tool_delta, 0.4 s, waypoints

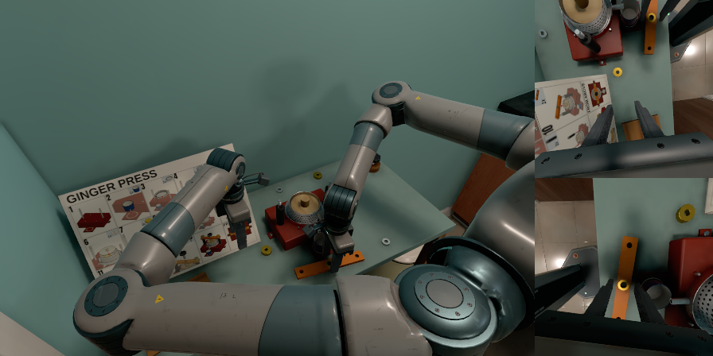R 152 814 502, 0 100 0, -27 0 96, 48. L -111 695 512, 0 100 0, 42 0 -91, 50. Base. Camera 841, -3 68 73, 100 4 0

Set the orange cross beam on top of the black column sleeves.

R500500508500501499500 L500500500500500501500 B500500500
